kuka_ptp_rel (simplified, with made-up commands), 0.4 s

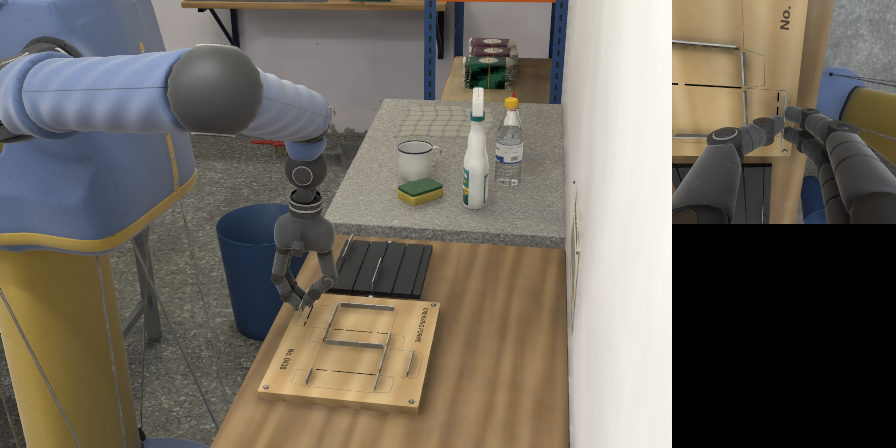R joints 106 26 -116 132 -66 2 2, 504 -68 59, -8 0 -100, -98 -17 7, 0, tips 0 -10 176, 15 8 178, -15 8 178. Torso joints 711. Base. Camera 1136 -1424 936, -34 83 -44, 93 36 -4

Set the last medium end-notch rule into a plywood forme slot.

PTP_REL {A1 -0.85, A2 -0.23, A3 -0.38, A4 -1.36, A5 0.15, A6 -0.51, A7 -1.12}
